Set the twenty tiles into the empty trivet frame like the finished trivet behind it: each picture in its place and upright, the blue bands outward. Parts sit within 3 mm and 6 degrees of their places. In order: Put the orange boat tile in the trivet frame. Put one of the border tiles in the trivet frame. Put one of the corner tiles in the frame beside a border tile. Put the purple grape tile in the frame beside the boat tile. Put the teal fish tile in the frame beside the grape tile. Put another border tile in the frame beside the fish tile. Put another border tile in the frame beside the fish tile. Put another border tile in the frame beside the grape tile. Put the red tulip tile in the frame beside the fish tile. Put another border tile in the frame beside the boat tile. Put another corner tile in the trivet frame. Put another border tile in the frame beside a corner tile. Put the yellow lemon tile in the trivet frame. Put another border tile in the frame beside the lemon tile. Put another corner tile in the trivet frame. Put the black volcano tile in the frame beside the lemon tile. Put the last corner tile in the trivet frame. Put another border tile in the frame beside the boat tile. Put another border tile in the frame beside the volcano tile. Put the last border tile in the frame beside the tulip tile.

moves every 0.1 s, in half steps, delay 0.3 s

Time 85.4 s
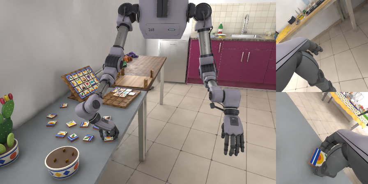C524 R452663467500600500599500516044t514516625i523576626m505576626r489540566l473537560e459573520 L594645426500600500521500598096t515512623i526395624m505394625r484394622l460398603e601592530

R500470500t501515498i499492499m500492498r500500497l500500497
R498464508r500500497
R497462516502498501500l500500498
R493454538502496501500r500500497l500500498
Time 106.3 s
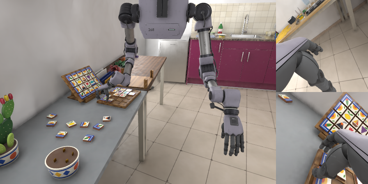C524 R428654570489599504409488540057t515511625i524584625m505583625r489540566l473538560e484575627 L593645426500600500521500598096t515512623i526395624m505394625r484394622l460398603e601592530

R504500507
R504500507
hold
R499498502
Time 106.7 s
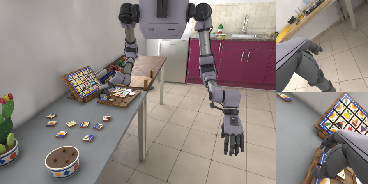C524 R429654572489599504409488540057t515511625i524583625m505583625r489540566l473538560e484575628 L594645426500600500521500598096t515512623i526395624m505394625r484394622l460398603e601592530

R498486499
R502478501501500498500
R520482504495500488500
R536488511492500479500
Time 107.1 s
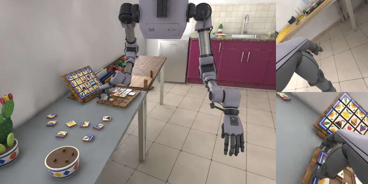C524 R429654573489599504409488540057t515510625i524583625m505583625r489540566l473538560e484574629 L594645426500600500521500598096t515512623i526395624m505394625r484394622l460398603e601592530

R546490514494500484500
R545492511
R532496505
hold
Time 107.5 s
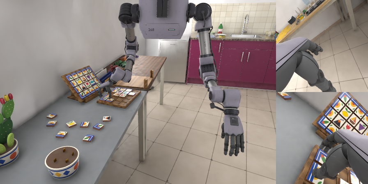C524 R434651574497600501409497540057t515510625i524583625m505583625r489540566l473538560e486570633 L593645426500600500521500598096t515512623i526395624m505394625r484394622l460398603e601592530

hold
hold
R490498485498502499500t500498500i500502500m500502500
R475496465498506499500t500496500i500504500m500504500
